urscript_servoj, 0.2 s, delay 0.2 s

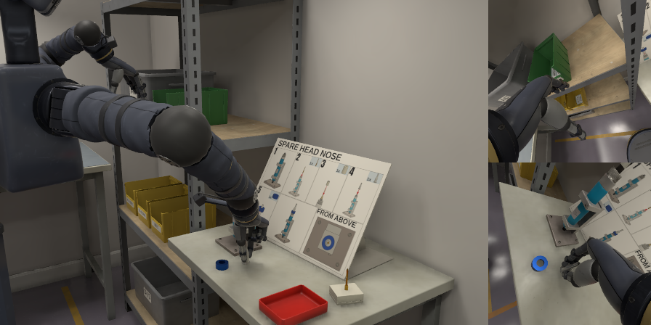R joints 79 91 -115 115 78 -21 -7, 393 -378 36, -1 0 -100, 85 53 0, 6, tips 15 35 124, 24 53 126, 7 58 125, -10 43 56, -22 42 51. L joints 114 45 -74 135 88 -101 89, 386 126 388, 0 0 -100, -100 0 0, 96, tips 15 12 123, 21 -106 124, 4 -106 125, -13 -107 122, -28 -104 102. Torso joints 675. Base. Camera -326 -1102 532, 68 69 -25, 71 -71 -1
servoj([1.3712, 1.5949, -2.0111, 2.0152, 1.3556, -0.3586, -0.1200]) # right
rq_move(239) # right
set_thumb([0.015, 0.035, 0.124]) # right
set_index([0.024, 0.053, 0.126]) # right
set_middle([0.007, 0.058, 0.125]) # right
set_ring([-0.010, 0.043, 0.056]) # right
set_little([-0.022, 0.042, 0.051]) # right
servoj([1.9911, 0.7862, -1.2999, 2.3558, 1.5362, -1.7607, 1.5461]) # left
rq_move(0) # left
set_thumb([0.015, 0.012, 0.123]) # left
set_index([0.021, -0.106, 0.124]) # left
set_middle([0.004, -0.106, 0.125]) # left
set_ring([-0.013, -0.107, 0.122]) # left
set_little([-0.028, -0.104, 0.102]) # left
set_torso([0.675])
set_base([0.000, 0.000, 0.0000])

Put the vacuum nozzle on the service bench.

servoj([1.3469, 1.5685, -2.0263, 1.9915, 1.3172, -0.3180, -0.0874]) # right
rq_move(255) # right
set_thumb([0.017, 0.044, 0.122]) # right
set_index([0.022, 0.048, 0.124]) # right
set_middle([0.006, 0.053, 0.123]) # right
set_ring([-0.010, 0.043, 0.055]) # right
set_base([0.000, 0.000, 0.0002])
